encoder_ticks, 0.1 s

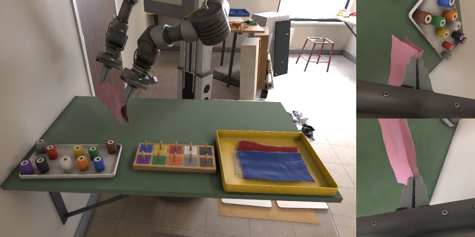R joints 24 14 -59 110 11 -91 -33, 497 -58 182, 55 4 -83, 83 -14 54, 2. L joints 71 36 -103 110 -46 -48 46, 536 178 184, 53 -14 -84, 83 -14 55, 2. Torso joints 945. Base. Camera 1003 924 664, -60 -57 -55, -70 72 1
2319,2211,1377,3302,2178,1015,1672,2,2857,2459,878,3304,1522,1498,2574,2,945,0,0,2048

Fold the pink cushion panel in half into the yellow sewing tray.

2323,2214,1368,3305,2178,1012,1679,1,2857,2462,878,3309,1523,1496,2575,0,945,0,0,2063
